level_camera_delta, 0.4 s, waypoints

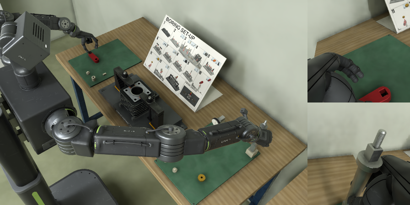R 423 1034 704, 6 91 42, 99 0 -13, 13, tips 12 25 104, 20 51 105, 4 51 105, -8 34 49, -18 33 44. L -334 1092 1320, 23 93 -29, -78 0 -63, 41, tips 13 -12 104, 20 -66 105, 5 -66 105, -8 -34 56, -18 -33 50. Base. Camera 1162, 0 76 65, 100 0 0

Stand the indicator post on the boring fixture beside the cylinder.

R500480500500500501487t503519493i498491496m500490495r499501498l500501499 L500501500500500500501t500500500i500499500m500500500r500500500l500500499 B500500500
